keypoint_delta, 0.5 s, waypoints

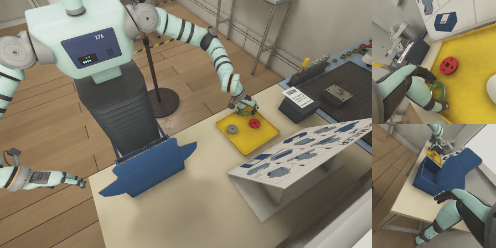R -399 563 175, 0 100 0, 100 0 9, 81, tips 12 -11 103, 18 89 104, 3 90 105. L 255 666 536, 0 100 0, -100 0 -1, 56, tips 12 -5 104, 18 -73 105, 4 -74 105. Base. Camera 1463, -3 81 58, 100 4 0

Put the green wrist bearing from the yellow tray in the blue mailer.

R499500500502501499502500500t500501500i500500500m500500500 L500503500510499501490499499t500495500i500506500m500505500 B500500500
